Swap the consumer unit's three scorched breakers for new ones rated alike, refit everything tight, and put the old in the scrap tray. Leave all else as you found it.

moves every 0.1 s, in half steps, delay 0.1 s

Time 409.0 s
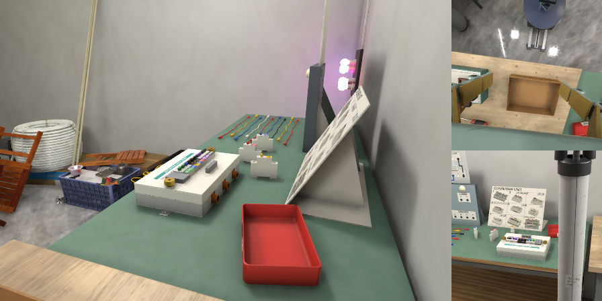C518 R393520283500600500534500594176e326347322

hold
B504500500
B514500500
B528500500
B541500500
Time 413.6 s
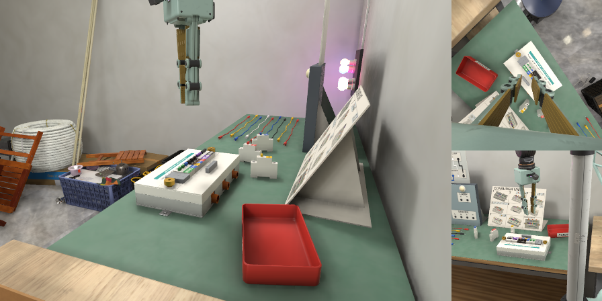C518 R480520428499600498456501590031e394364392

R529552600505482498500
R526564585503482497500
R524574576503484497500
R522582570503484497500
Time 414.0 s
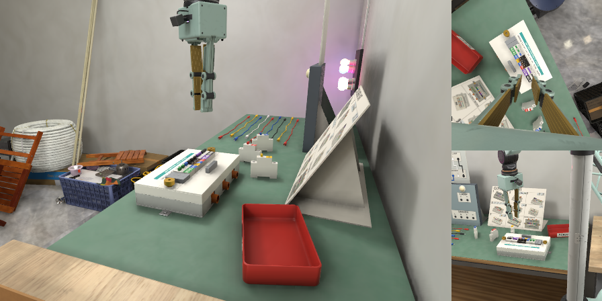C518 R486530450499600498444501583031e402377406

R521580563505484498500
R518574558505486498500
R514554543504490495500
R509532525504494495500
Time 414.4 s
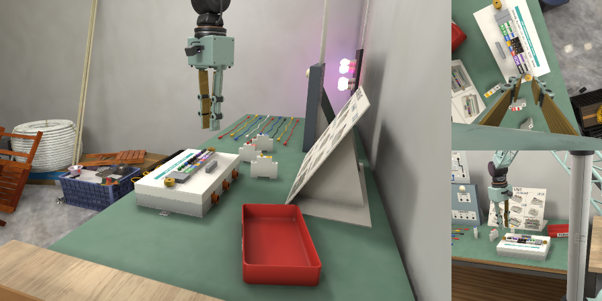C518 R490547465498600499435500576031e410392417

R505514509
R506506502
hold
hold
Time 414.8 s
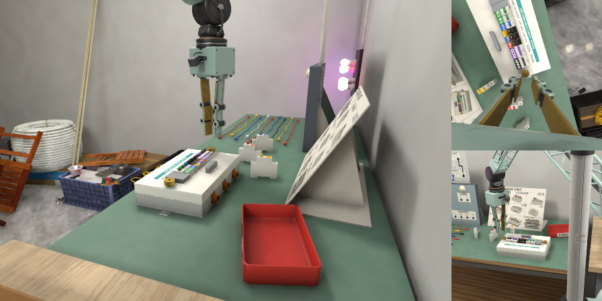C518 R491552469500600500433500574031e411396420

hold
R500502500500498500500
hold
R500500500
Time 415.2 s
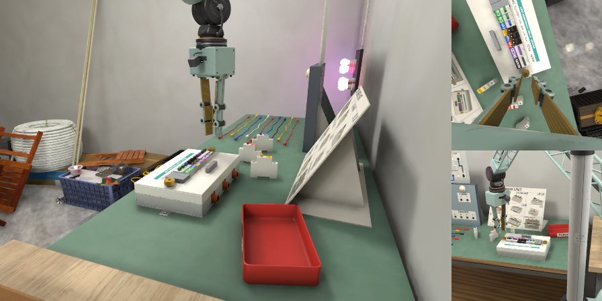C518 R491552469500600500432500573031e411396420

R500500500
R501512498
R502524496
R501536494
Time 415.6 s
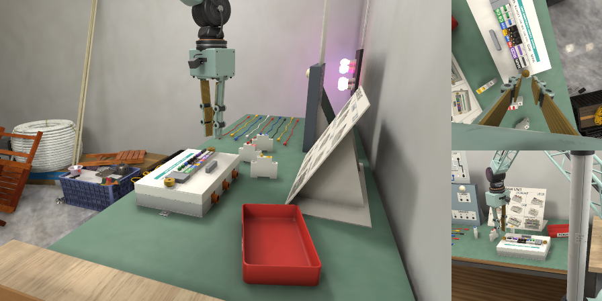C518 R491554469500600500432500573031e411396420

R501540494
R501542494
R500534496
R499524497
